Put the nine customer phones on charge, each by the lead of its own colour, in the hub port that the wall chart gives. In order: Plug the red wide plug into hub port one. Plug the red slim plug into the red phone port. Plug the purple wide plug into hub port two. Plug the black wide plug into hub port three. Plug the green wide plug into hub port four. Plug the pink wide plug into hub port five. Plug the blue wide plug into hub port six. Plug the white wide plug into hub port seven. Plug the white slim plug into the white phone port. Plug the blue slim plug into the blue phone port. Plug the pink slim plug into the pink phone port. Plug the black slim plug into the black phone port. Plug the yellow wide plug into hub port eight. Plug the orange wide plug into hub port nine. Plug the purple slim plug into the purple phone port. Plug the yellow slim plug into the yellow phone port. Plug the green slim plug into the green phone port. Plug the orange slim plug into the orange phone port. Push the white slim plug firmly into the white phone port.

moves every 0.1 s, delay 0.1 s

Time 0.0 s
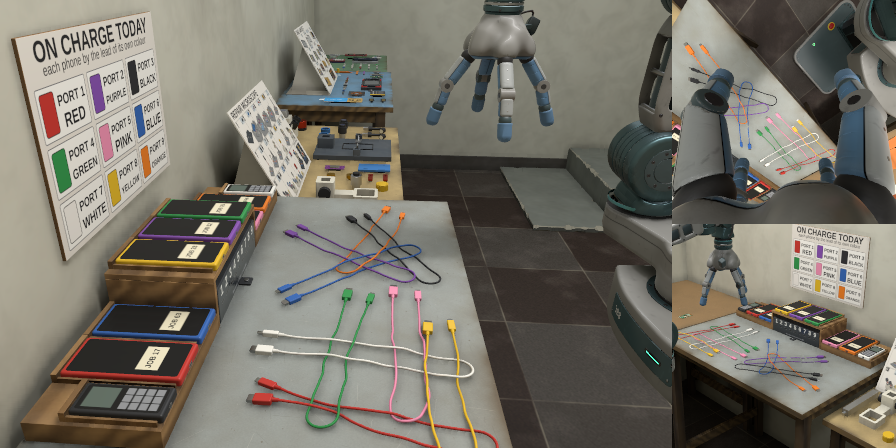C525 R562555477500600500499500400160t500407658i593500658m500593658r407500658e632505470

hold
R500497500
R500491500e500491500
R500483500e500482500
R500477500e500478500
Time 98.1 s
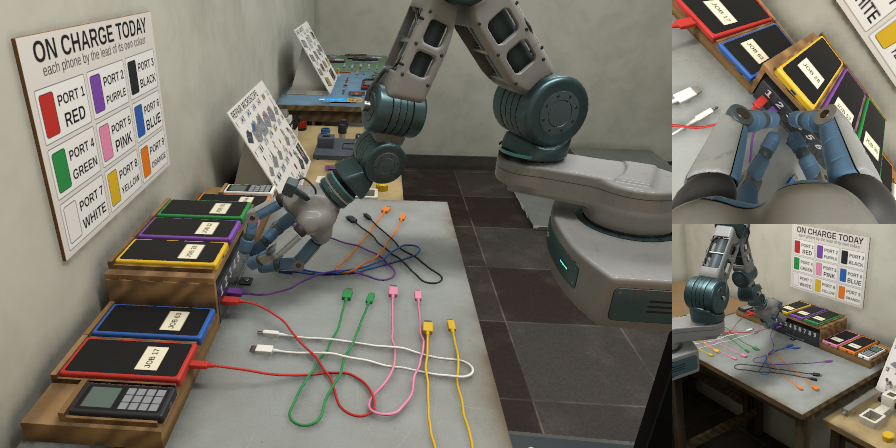C525 R467608456423564492495507600022t500479658i521500658m500520657r479500657e542498466

R526485539508514498500e527489500
R527489541508515498500e523494501
R527493541509515497500e519496502
R527496542509515496500e515499503
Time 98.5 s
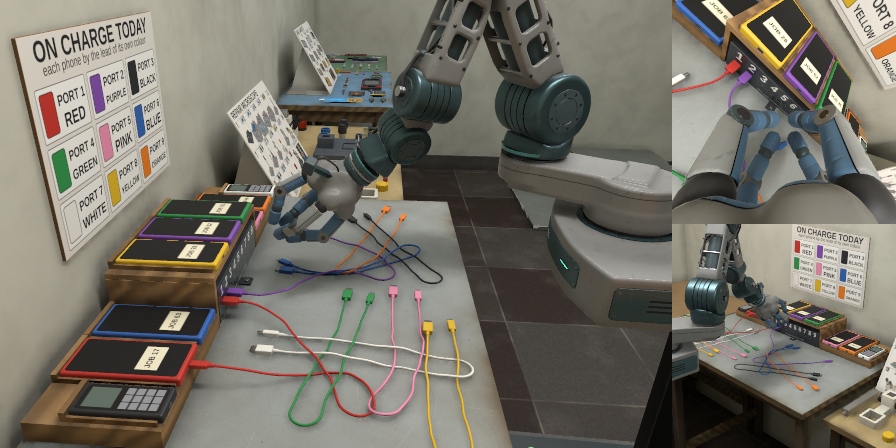C525 R478602473426566513514496599022t500479658i521500658m500520658r479500657e553493466

R528500543509515496500e511503503
R528503542509515496500e510507504
R527504542509514495500e508508506
R528506542508514495500e506510507
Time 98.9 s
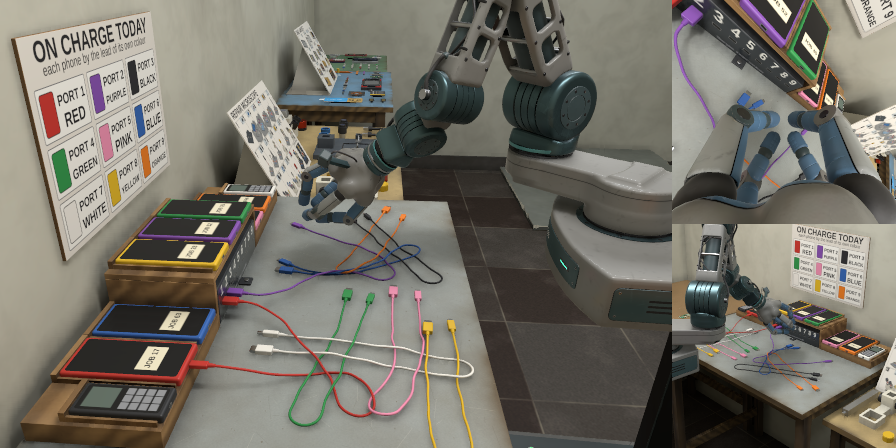C525 R490601491435567536534483593022t500479658i521500658m500520658r479500657e559494468

R527509541508514495500e504512507
R527511540508514495500
R526514540507513494500
R525518538506512494500
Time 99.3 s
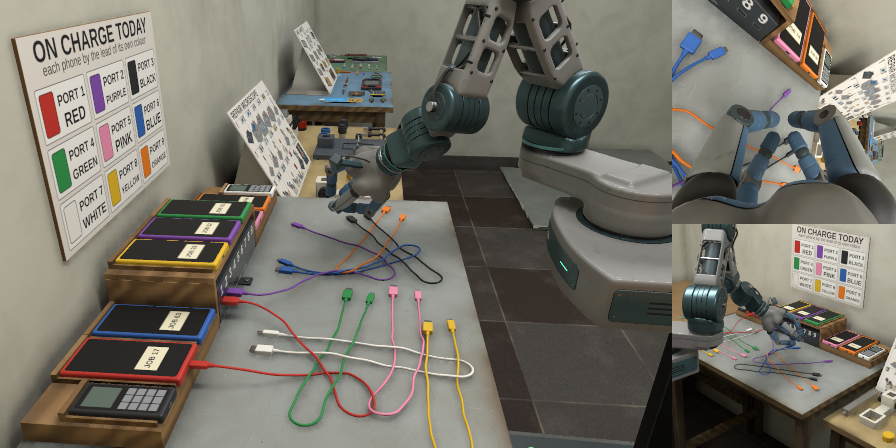C525 R503605510449566556550469581022t500479658i521500658m500520658r479500657e560499471

R524521537506512494500
R522522534506511495500
R518520527504509496500
R513515520503506497500
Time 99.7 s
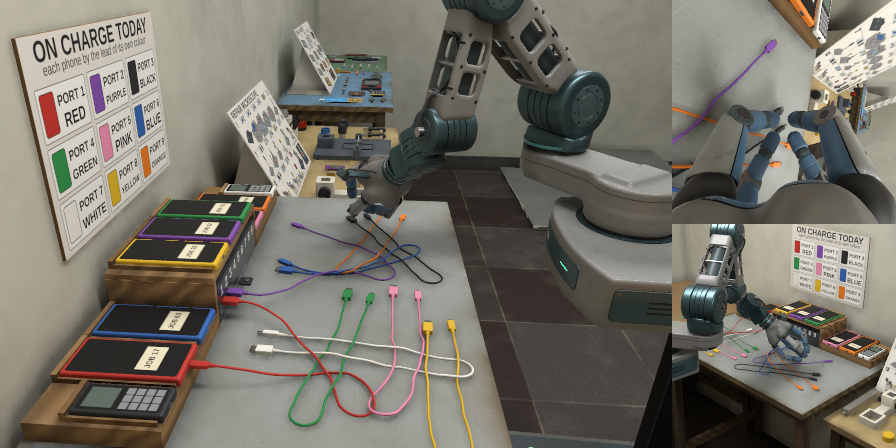C525 R513613526466564569560458568022t500479658i521500658m500520658r479500657e551507472

R507508510502503498500
R503503503
Re515501507
hold
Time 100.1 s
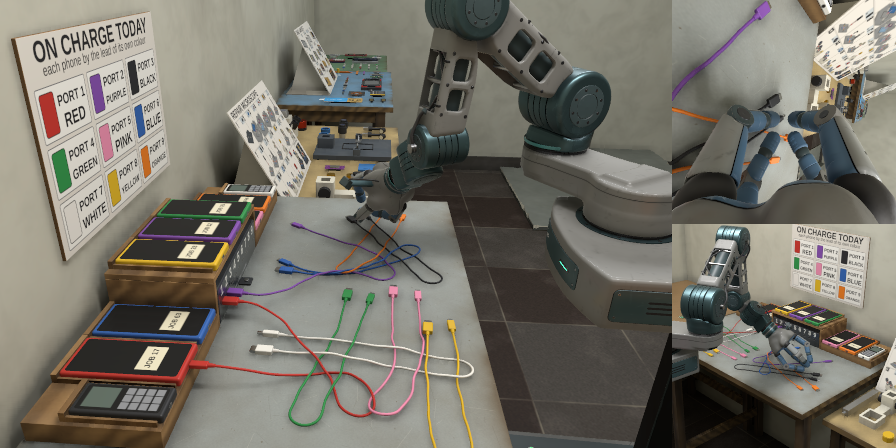C525 R517617531472563573562454564022t500479658i521500658m500520658r479500657e547512473

hold
R491502504e506504511
R483505510e502508515
R484505511
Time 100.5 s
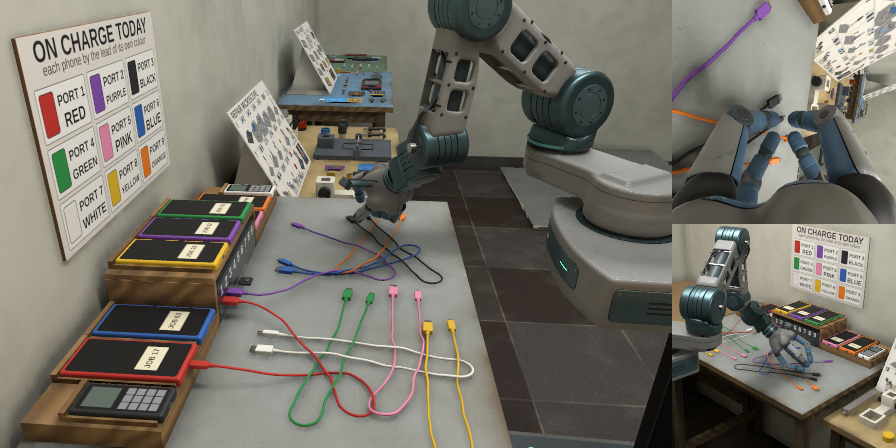C525 R515618532472563573562454564022t500479658i521500658m500520658r479500657e549513474

R486505507
R491505504499500500500
R496505504
R498506502500500500500
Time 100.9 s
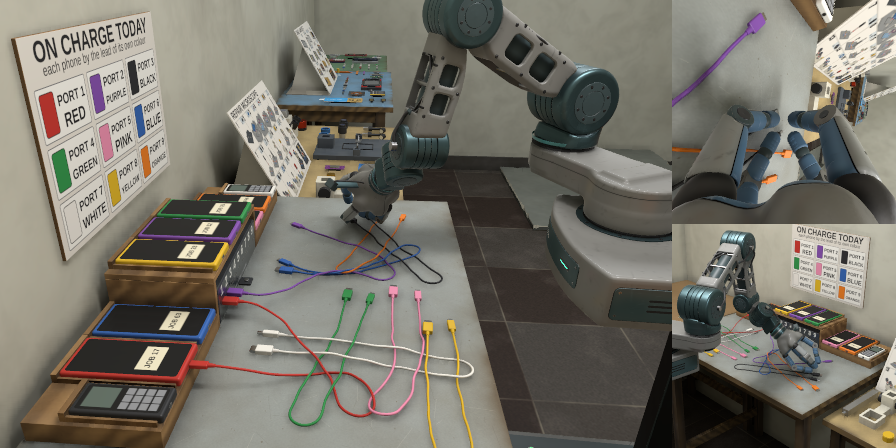C525 R510620536472563572562454564022t500479658i521500658m500520658r479500657e546515478

R499507500
R500507500
R500506500t500505500i494500500m500495500r505500500
R500504500
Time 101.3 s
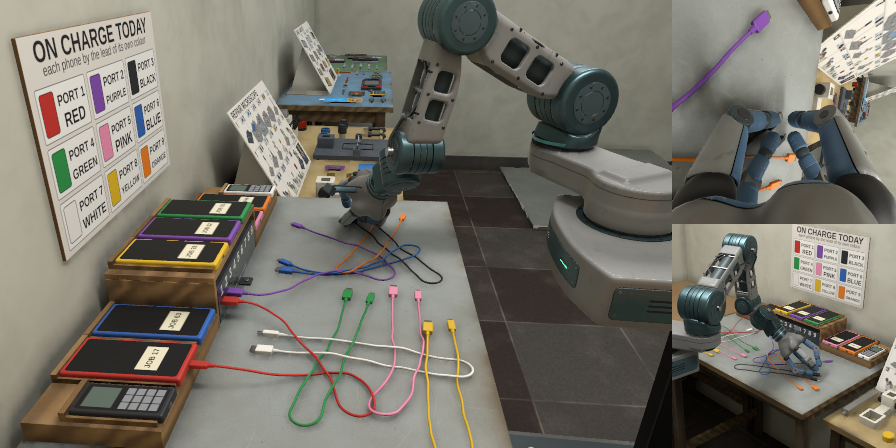C525 R509623536472563573562454564022t500479658i521500658m500520658r479500657e545518478

R500502500t500506500m500495500r505500500
R500502500t500506500i494500500m500495500r505500500
Rt500501500i494500500m500495500r506500500
Rt500500499i494500500m500495500r507500499
